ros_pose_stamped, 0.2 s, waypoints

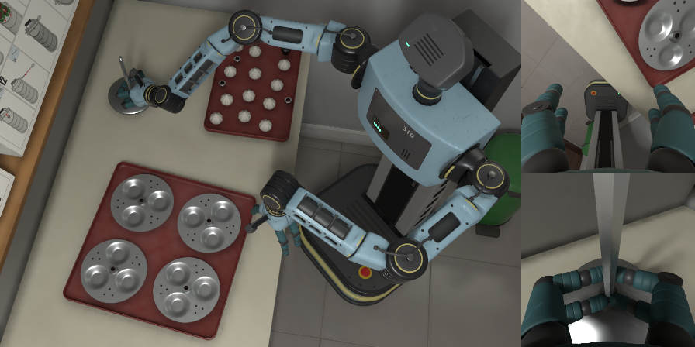R 526 -688 776, 25 -83 -51, -96 -29 0, 0, tips 19 -5 108, 19 4 109, -19 9 108, -19 -7 106. L 474 -16 925, 0 0 -100, 0 -100 0, 112, tips 19 66 131, 19 -66 131, -19 -66 131, -19 66 131. Base. Camera 874 391 2390, -28 -34 -90, -80 60 3
right_pose: {position: {x: 0.5257, y: -0.6884, z: 0.7762}, orientation: {x: 0.697, y: -0.518, z: 0.397, w: 0.297}}
right_gripper: {position: 0.0000}
right_thumb: {thumb_x: 0.0186, thumb_y: -0.0046, thumb_z: 0.1077}
right_index: {index_x: 0.0186, index_y: 0.0042, index_z: 0.1088}
right_middle: {middle_x: -0.0186, middle_y: 0.0094, middle_z: 0.1077}
right_ring: {ring_x: -0.0186, ring_y: -0.0074, ring_z: 0.1057}
left_pose: {position: {x: 0.4743, y: -0.0160, z: 0.9248}, orientation: {x: -1.000, y: 0.000, z: 0.001, w: 0.001}}
left_gripper: {position: 0.1117}
left_thumb: {thumb_x: 0.0186, thumb_y: 0.0661, thumb_z: 0.1310}
left_index: {index_x: 0.0186, index_y: -0.0661, index_z: 0.1310}
left_middle: {middle_x: -0.0186, middle_y: -0.0661, middle_z: 0.1310}
left_ring: {ring_x: -0.0186, ring_y: 0.0661, ring_z: 0.1310}
base: {forward: 0.0000, left: 0.0000, turn_left: 0.000}

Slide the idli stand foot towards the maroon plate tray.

right_pose: {position: {x: 0.5368, y: -0.6457, z: 0.7753}, orientation: {x: 0.694, y: -0.518, z: 0.401, w: 0.299}}
right_thumb: {thumb_x: 0.0186, thumb_y: 0.0034, thumb_z: 0.1005}
right_index: {index_x: 0.0186, index_y: -0.0087, index_z: 0.0949}
right_middle: {middle_x: -0.0186, middle_y: -0.0038, middle_z: 0.0962}
right_ring: {ring_x: -0.0186, ring_y: 0.0030, ring_z: 0.0966}
left_pose: {position: {x: 0.4746, y: -0.0161, z: 0.9248}, orientation: {x: -1.000, y: 0.000, z: 0.001, w: 0.000}}
base: {forward: 0.0000, left: -0.0001, turn_left: 0.000}
